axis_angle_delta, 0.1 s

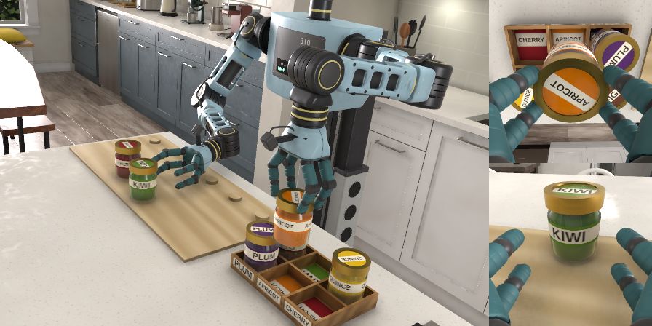R 517 7 57, 97 19 -16, 19 -98 0, 79, tips 19 -48 131, 19 48 131, -19 48 131, -19 -48 131. L 521 473 202, 0 -1 -100, -2 -100 1, 52, tips 19 35 131, 19 -34 131, -19 -33 131, -19 34 131. Base. Camera 1081 1021 576, -58 -72 -38, -80 59 9

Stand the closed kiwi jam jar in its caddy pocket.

right position: 0.1 -0.4 0.0; rotation: 0.04 -0.05 -1.00 0.9; thumb: 0.0 -0.1 0.0; index: 0.0 0.0 0.0; middle: 0.0 0.0 0.0; ring: 0.0 -0.1 0.0
left position: -0.1 0.3 0.1; rotation: 0.41 0.38 0.83 1.2; gripper: 3.7; thumb: -0.1 -0.7 -0.1; index: 0.2 1.4 -0.2; middle: 0.2 1.3 -0.3; ring: 0.2 -1.3 -0.2
base: 0.0 0.0 0.0
